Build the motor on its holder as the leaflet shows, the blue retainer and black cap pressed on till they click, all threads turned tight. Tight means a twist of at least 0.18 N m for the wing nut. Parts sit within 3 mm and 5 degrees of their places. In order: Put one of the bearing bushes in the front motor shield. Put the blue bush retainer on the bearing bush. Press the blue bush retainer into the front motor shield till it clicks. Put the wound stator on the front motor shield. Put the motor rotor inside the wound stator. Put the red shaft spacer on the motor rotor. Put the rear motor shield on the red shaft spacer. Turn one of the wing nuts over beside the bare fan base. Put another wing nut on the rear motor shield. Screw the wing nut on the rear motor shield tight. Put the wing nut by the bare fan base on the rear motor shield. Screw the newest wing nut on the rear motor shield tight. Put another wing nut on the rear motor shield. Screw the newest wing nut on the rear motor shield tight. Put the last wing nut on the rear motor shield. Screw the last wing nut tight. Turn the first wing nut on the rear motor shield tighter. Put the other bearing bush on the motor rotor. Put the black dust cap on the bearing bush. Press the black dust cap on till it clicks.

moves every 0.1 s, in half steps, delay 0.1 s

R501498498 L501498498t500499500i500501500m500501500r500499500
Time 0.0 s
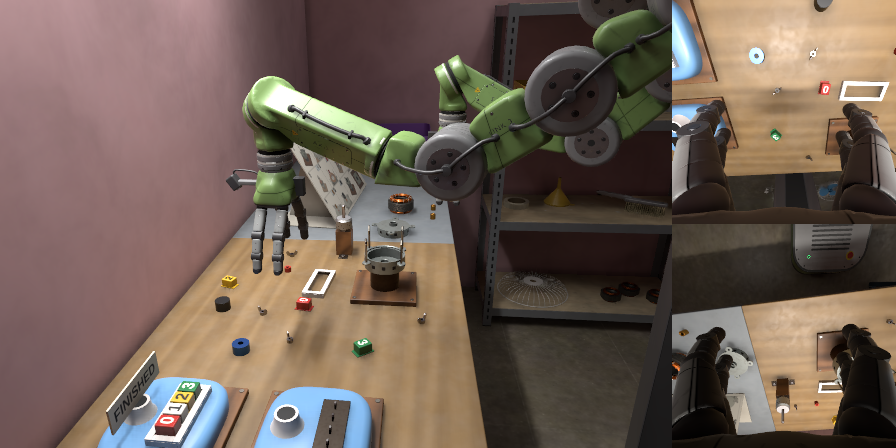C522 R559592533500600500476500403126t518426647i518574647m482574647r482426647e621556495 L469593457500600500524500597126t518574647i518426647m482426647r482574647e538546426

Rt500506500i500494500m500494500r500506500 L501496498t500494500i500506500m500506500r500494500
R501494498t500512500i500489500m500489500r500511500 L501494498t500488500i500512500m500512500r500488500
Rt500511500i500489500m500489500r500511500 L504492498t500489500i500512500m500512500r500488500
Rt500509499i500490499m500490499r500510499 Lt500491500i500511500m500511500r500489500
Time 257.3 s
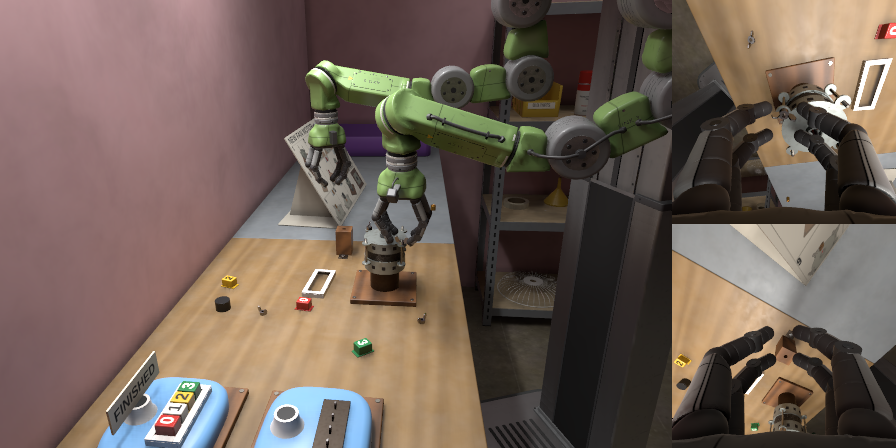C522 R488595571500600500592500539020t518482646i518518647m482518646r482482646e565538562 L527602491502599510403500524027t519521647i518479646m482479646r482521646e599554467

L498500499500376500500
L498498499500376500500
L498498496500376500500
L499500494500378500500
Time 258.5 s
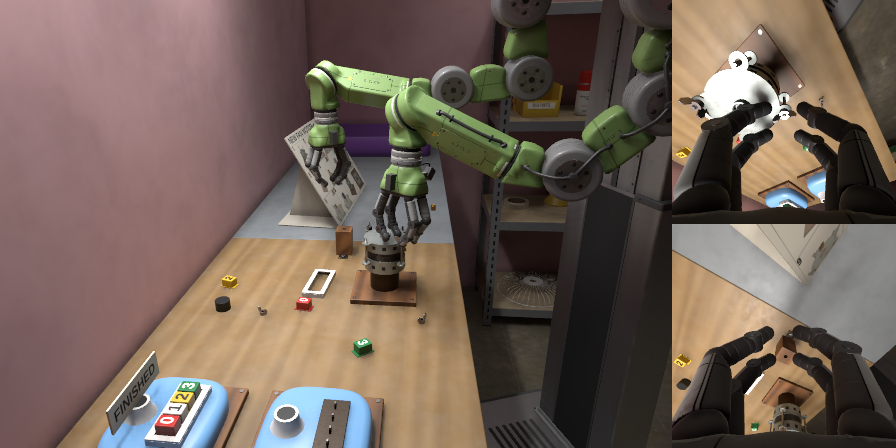C522 R488595571500600500592500539020t518482646i518518647m482518646r482482646e565538562 L525602488493599492575500433027t519521647i518479646m482479646r482521646e599564470

L507500498500378500500
L507498498500378500500t500497500i500502500m500502500r500499500
L510498498500376500500t500495500i500504500m500505500r500496500
L510498498500386500500t500495500
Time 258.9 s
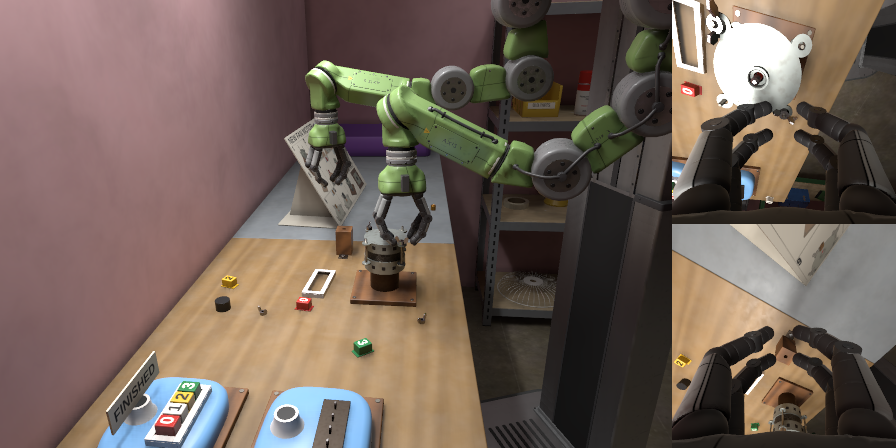C522 R488595571500600500592500539020t518482646i518518647m482518646r482482646e565538562 L527602488502599490599500515026t519521647i518479646m482479646r482521646e595564471

L508500496500428500500t500495500i500504500m500505500
L505498497500472500500t500495500i500504500m500505500r500496500
Lt500495500i500504500m500505500
Lt500495500i500504500m500505500r500496500
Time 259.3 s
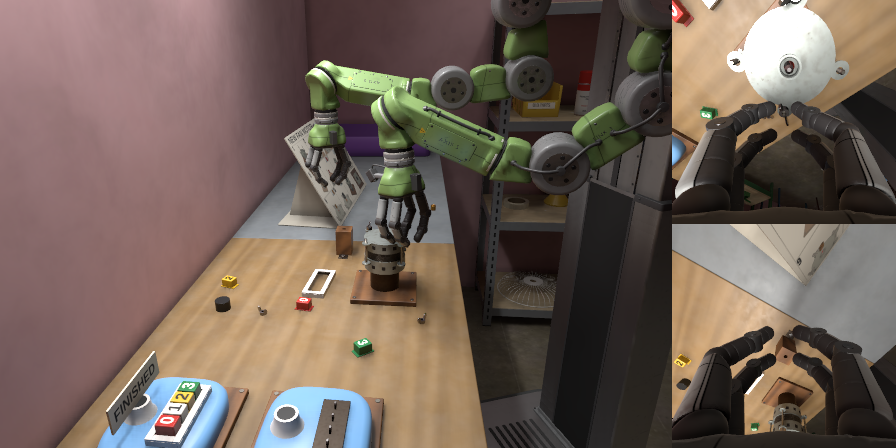C522 R488595571500600500592500539020t518482646i518518647m482518646r482482646e565538562 L528602488507599492577500564016t519515647i518483646m482484646r482517646e594561471

L501500498t500495500i500504500m500505500r500496500
Lt500495500i500504500m500505500
Lt500495500i500504500m500505500r500496500
L503498500502506501500i500499500m500505500r500496500
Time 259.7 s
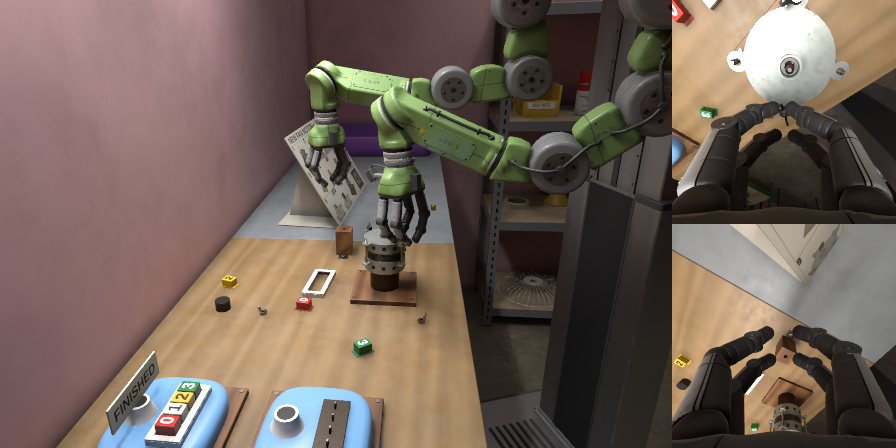C522 R488595571500600500592500539020t518482646i518518647m482518646r482482646e565538562 L528602488507599492576499565004t519508647i518487646m482491647r482512646e594561471

L501498498502542501500t499500500
L498500496500582500500r500496501
L497500497500604500500t500501500r500496501
L496500499500608500500r500495500
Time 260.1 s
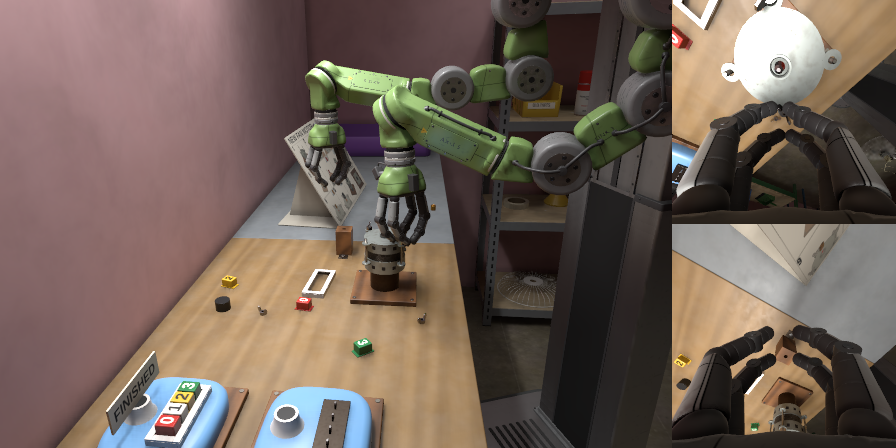C522 R488595571500600500592500539020t518482646i518518647m482518646r482482646e565538562 L527602487505599491592499540005t518506647i518485647m482495647r482509647e595561471

L497500500500608500500t500483491i500527487m500526485r500476486
L499500502500608500500t500467476i500547465m500545461r500456462
L499500502500608500500t500460463i500555445m500553438r500449441
L496496502502608501500t500462465i500552448m500552440r500450443
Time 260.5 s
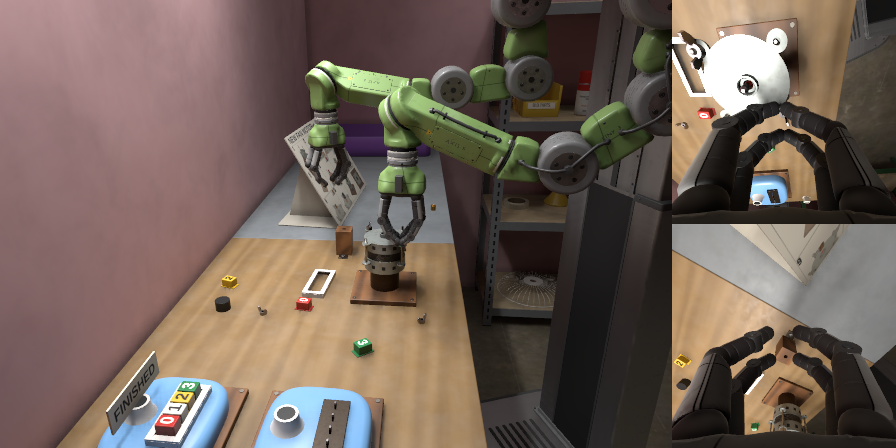C522 R488595571500600500592500539020t518482646i518518647m482518646r482482646e565538562 L526602488497599490593499464000t519502645i518489645m482496646r482505646e598561470

L496496505502608501500i500552449r500450444
L496496505500608500500m500552441r500450445
L498496506500608500500
L499496507500608500500
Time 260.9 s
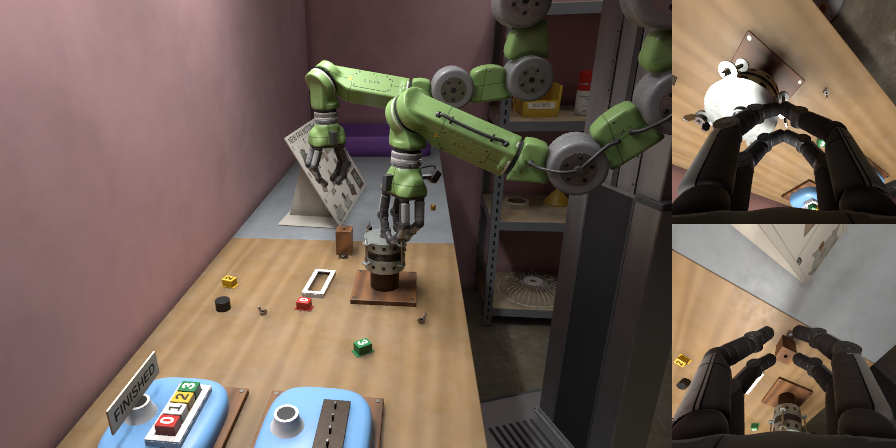C522 R488595571500600500592500539020t518482646i518518647m482518646r482482646e565538562 L525603488491600495541499409000t520501644i518489645m482496646r482505645e601561469

L502496507502608501500
L503496505502602501500
L505496504500566500500t498463467
L503496503
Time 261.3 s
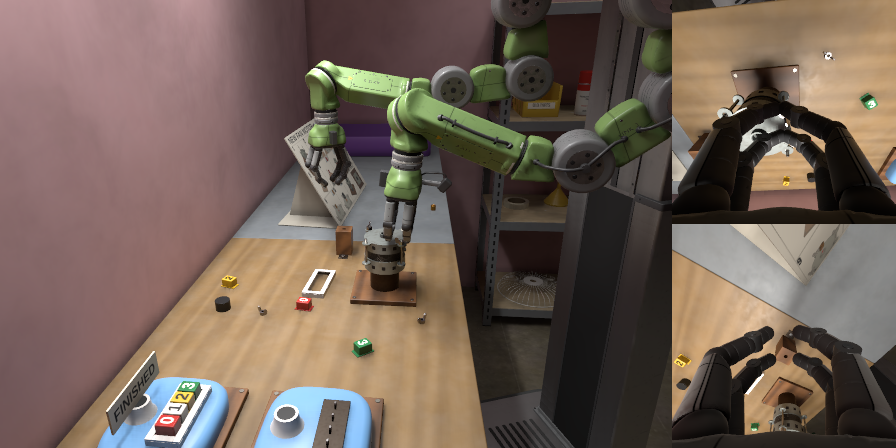C522 R488595571500600500592500539020t518482646i518518647m482518646r482482646e565538562 L524603490490599503475500403000t520501644i518489645m482496646r482505645e603559467

hold
L502494501500500500500
hold
hold
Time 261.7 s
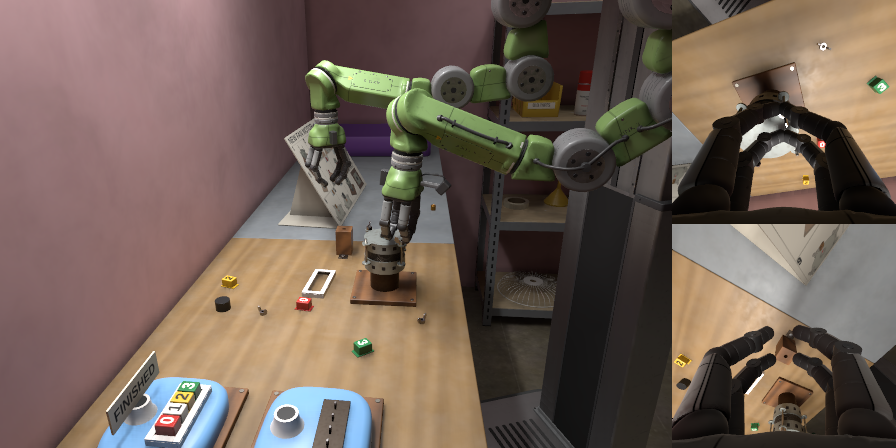C522 R488595571500600500592500539020t518482646i518518647m482518646r482482646e565538562 L525603490491599504456500410000t519501644i518489645m482496646r482505645e603559467

L505496504500544500500
L506496505500588500500
L506496505500608500500
L509496505500610500500
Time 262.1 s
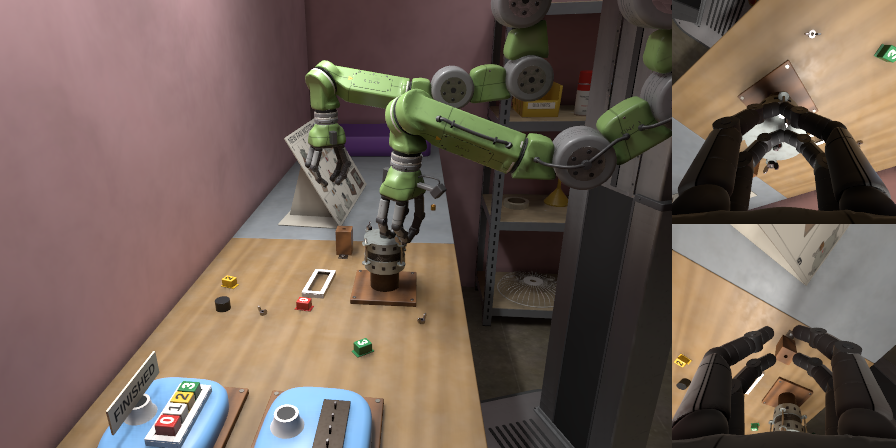C522 R488595571500600500592500539020t518482646i518518647m482518646r482482646e565538562 L525603491493599508425500434000t519501644i518489645m482496646r482505645e603558467

L510494503500612500500
L509496502500606500500
L506496499500568500500
hold
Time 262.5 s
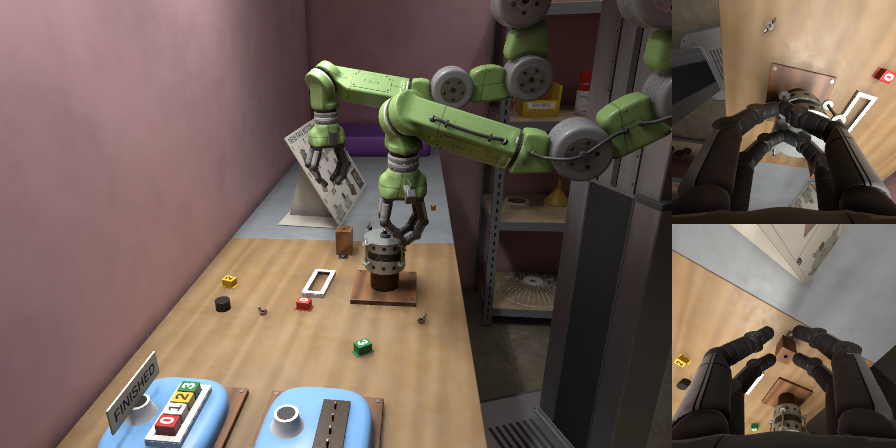C522 R488595571500600500592500539020t518482646i518518647m482518646r482482646e565538562 L527603491501599510400500503000t520501644i518489645m482496646r482505645e601554467

L501496498499506502500
hold
hold
Li501552448
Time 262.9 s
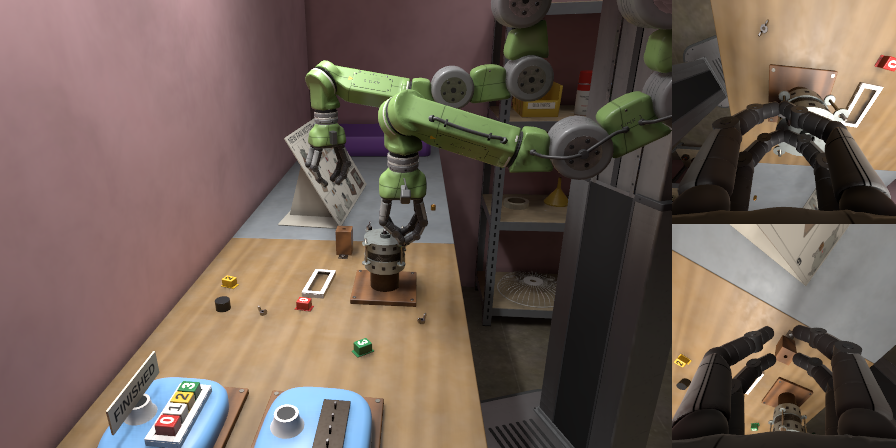C522 R488595571500600500592500539020t518482646i518518647m482518646r482482646e565538562 L527603491501599510400500508000t520501644i518489645m482496646r482505645e600553467

L501496498500508500500i501552448
L504496498500544500500i501552448
L507494498500584500500i501552448
L507496495500606500500i501552448
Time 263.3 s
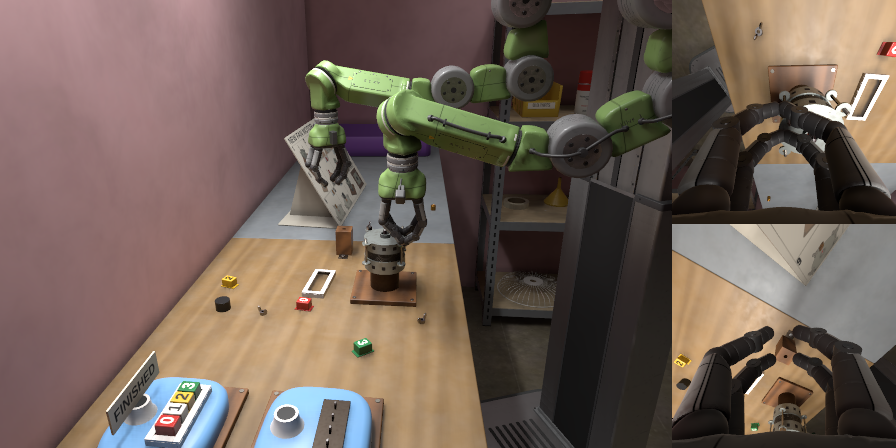C522 R488595571500600500592500539020t518482646i518518647m482518646r482482646e565538562 L527603491502599510402500519000t520501644i518489645m482496646r482505645e600553467

L507496495502604501500t497464468i502552448
L504494495500570503500i502553448
Lt496464468i502553448e496466502
Li502553448e496472502
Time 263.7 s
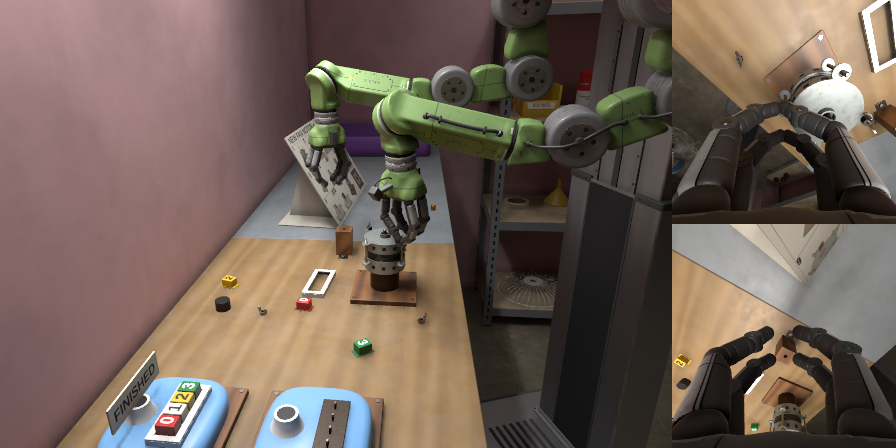C522 R488595571500600500592500539020t518482646i518518647m482518646r482482646e565538562 L528603491508599507434500575000t521501644i518489645m482496646r482505645e598548468

L500496500500504500500i502553448
Li502553448
Li502553448
Li502553448
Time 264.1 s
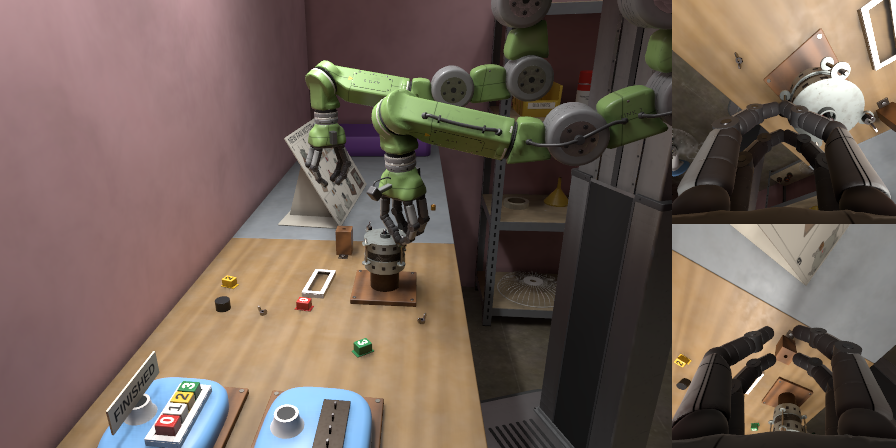C522 R488595571500600500592500539020t518482646i518518647m482518646r482482646e565538562 L528603491508599507435500576000t521501644i518489645m482496646r482505645e598547468

L500496500499510502500i502553448
L501496498499548502500i502553448
L501496496502584501500i503553447
L501496496502568501500i503553447
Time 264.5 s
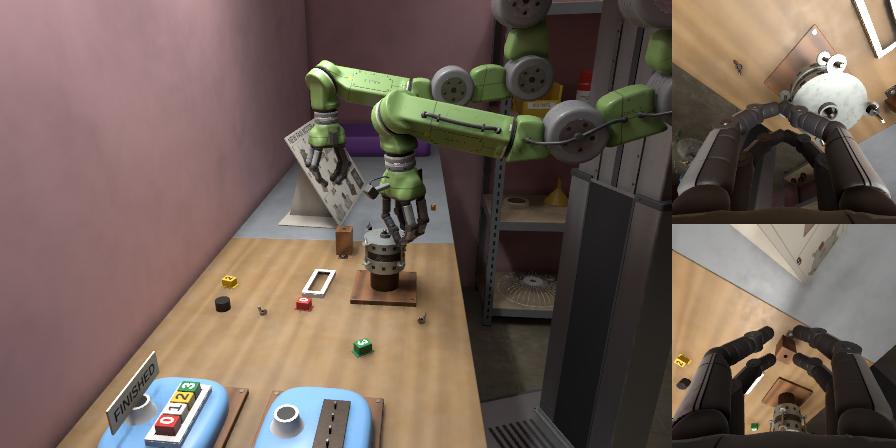C522 R488595571500600500592500539020t518482646i518518647m482518646r482482646e565538562 L529603490509599505451500587000t521501644i518489645m482496646r482505645e598547468

L500496500500532500500i503553447
Li503553447
Lt499469471i500551449
Lt500470472
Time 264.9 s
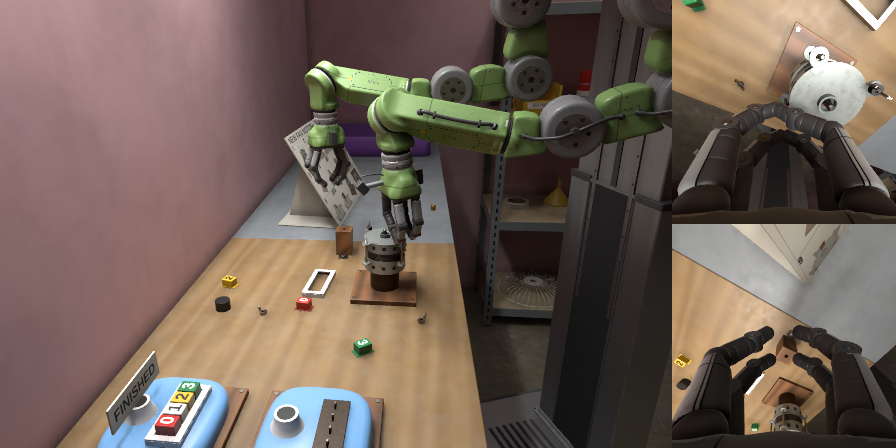C522 R488596571500600500592500539020t518482646i518518647m482518646r482482646e565538562 L527602489509600503472500596000t518495640i518490645m482496646r482505645e597544469

Lt500470473
Lt500471474i500552449m500552442r500451446
L507500504t499481485i500544466m500542462r500460464
L504498501t499505501i500517491m500513490r500488491
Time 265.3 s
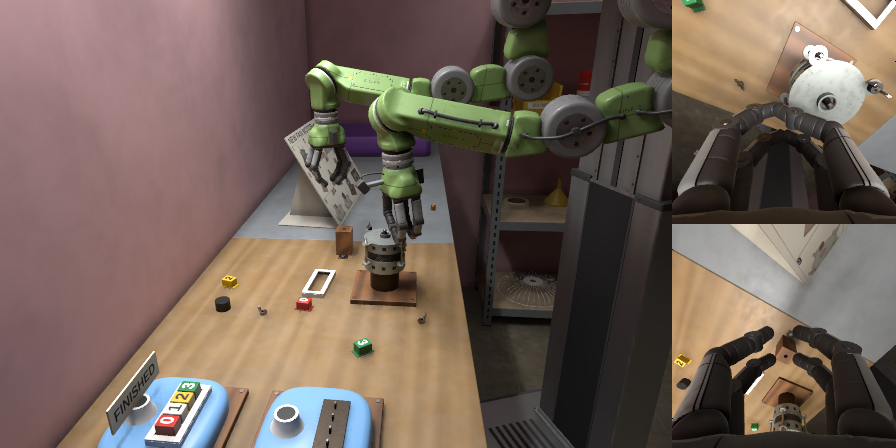C522 R488595571500600500592500539020t518482646i518518647m482518646r482482646e565538562 L528602489509600503472500596000t519494640i518489645m482496646r482505645e597544469

L504492501t499524506i500494500m500486500r500513500
L504486501t499524506i500490501m500483502r500515502
L507480504
L510480503m500491502
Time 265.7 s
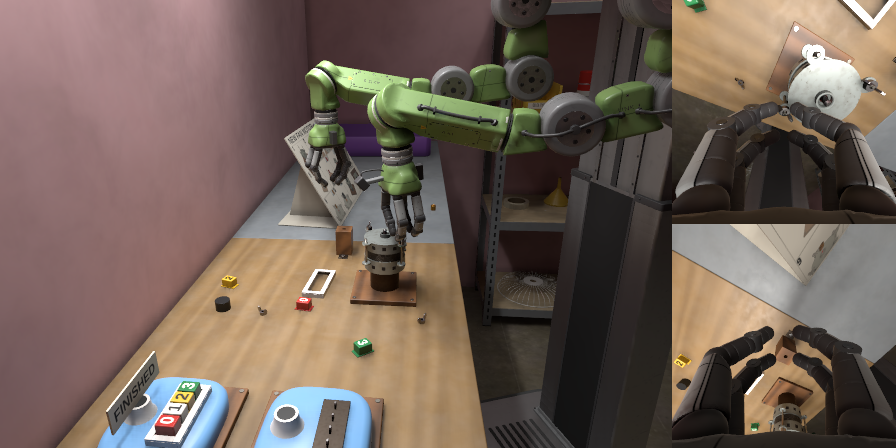C522 R488595571500600500592500539020t518482646i518518647m482518646r482482646e565538562 L528599489510599503472500596018t518517646i518483646m482485646r482516646e596543469

L507486501
hold
hold
hold
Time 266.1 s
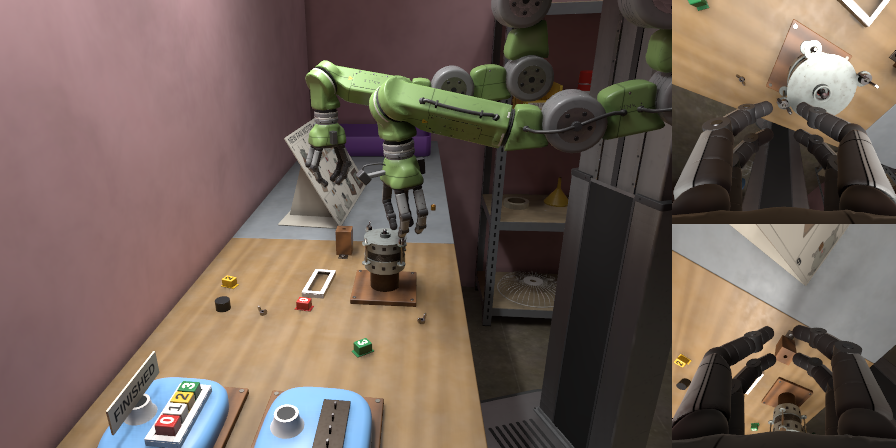C522 R488595571500600500592500539020t518482646i518518647m482518646r482482646e565538562 L528597490510599503472500596026t518521647i518479646m482480647r482520647e597542469

hold
hold
R505498497500498500500 L504496498
R510498482500490500500 L503484490500496500500
R518496463499480502500 L502474476500490500500e504498493
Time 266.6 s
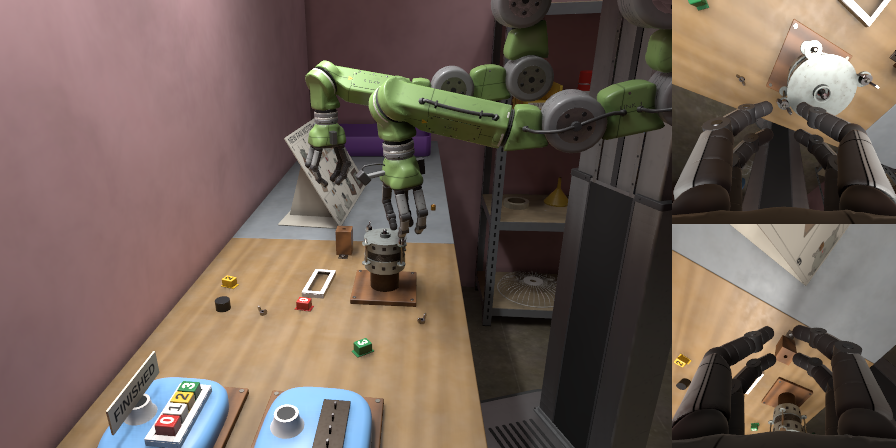C522 R488595571500600500592500539020t518482646i518518647m482518646r482482646e565538562 L528597490510599503472500596026t518521647i518479647m482479647r482521647e597542469

R528496440497468500500 L503480446500480503500
R537496424498460499500e528518479 L503492420499472504500e510504488
R541496412498454499500 L505500403497466503500e516506474
R543496406497452497500 L504502397497464503500
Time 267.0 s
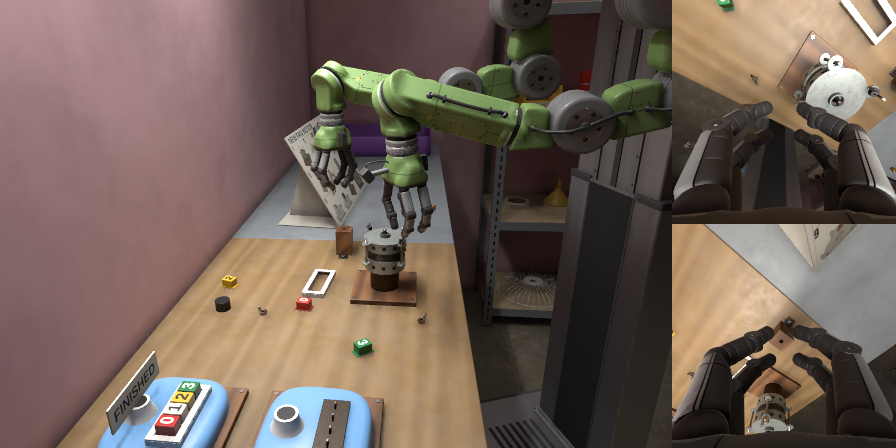C522 R492595562500600499584501554020t518482646i518518647m482518646r482482646e570540559 L528593483509600504463499593026t518521647i518479647m482479647r482521647e599542466

R542494408497450497500 L502502396497462503500
R542498408498450496500 L502502396497462503500
R542498408498452496500 L502502396496462502500
R542496408497452497500 L504502397496462502500
